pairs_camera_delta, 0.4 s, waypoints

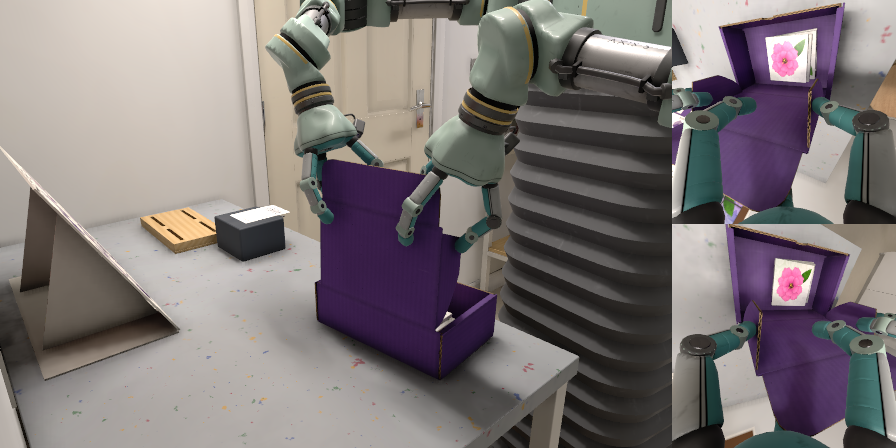R 14 -24 732, 29 96 3, 33 -7 -94, 71, tips 0 -43 147, 38 22 147, -38 22 147. L 121 5 637, -28 79 54, 90 41 -14, 71, tips 0 44 146, 38 -22 147, -37 -22 147. Base. Camera 416, -3 -94 -33

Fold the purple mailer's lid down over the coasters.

R: position x=+25 y=+3 z=+32 rotation rx=-7.3 ry=-2.4 rz=+5.6 grip=-2 thumb thumb_x=+0 thumb_y=+3 thumb_z=+0 index index_x=+0 index_y=+0 index_z=+0 middle middle_x=+0 middle_y=+1 middle_z=+0 | L: position x=+25 y=+5 z=+28 rotation rx=-6.5 ry=+0.2 rz=+7.2 grip=-1 thumb thumb_x=+0 thumb_y=-2 thumb_z=+0 index index_x=+0 index_y=+0 index_z=+0 middle middle_x=+0 middle_y=+0 middle_z=+0 | base forward=+0 left=+0 turn_left=+0.0
